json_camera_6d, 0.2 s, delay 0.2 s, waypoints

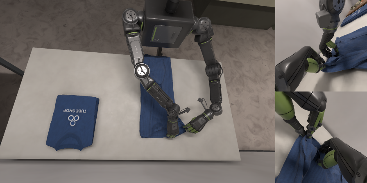R 236 270 909, -9 35 93, 26 91 -32, 28, tips 15 25 124, 21 68 125, 4 69 125, -12 69 121, -28 71 109. L 327 243 874, -46 54 71, 64 -35 68, 0, tips 15 -37 126, 21 -51 126, 4 -48 126, -13 -47 122, -28 -49 109. Base. Camera 1740, 10 -31 -95
{"right": {"position": [0.236, 0.270, 0.909], "rotation": [0.961, -0.214, 0.174, 0.260, 0.912, -0.317], "gripper": 0.028, "thumb": [0.015, 0.025, 0.124], "index": [0.021, 0.068, 0.125], "middle": [0.004, 0.069, 0.125], "ring": [-0.012, 0.069, 0.121], "little": [-0.028, 0.071, 0.109]}, "left": {"position": [0.327, 0.243, 0.874], "rotation": [-0.620, -0.763, 0.183, 0.639, -0.355, 0.683], "gripper": 0.000, "thumb": [0.015, -0.037, 0.126], "index": [0.021, -0.051, 0.126], "middle": [0.004, -0.048, 0.126], "ring": [-0.013, -0.047, 0.122], "little": [-0.028, -0.049, 0.109]}, "base": [0.000, 0.000, 0.000]}

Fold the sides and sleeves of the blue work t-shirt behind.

{"right": {"position": [0.236, 0.272, 0.909], "rotation": [0.961, -0.215, 0.174, 0.262, 0.907, -0.328], "gripper": 0.017, "thumb": [0.015, 0.032, 0.124], "index": [0.021, 0.062, 0.125], "middle": [0.004, 0.062, 0.125], "ring": [-0.012, 0.062, 0.121], "little": [-0.028, 0.064, 0.109]}, "left": {"position": [0.327, 0.243, 0.873], "rotation": [-0.620, -0.762, 0.187, 0.643, -0.357, 0.677], "gripper": 0.001, "thumb": [0.016, -0.050, 0.122], "index": [0.020, -0.043, 0.123], "middle": [0.005, -0.044, 0.124], "ring": [-0.013, -0.048, 0.122], "little": [-0.028, -0.049, 0.109]}, "base": [0.001, 0.000, 0.000]}
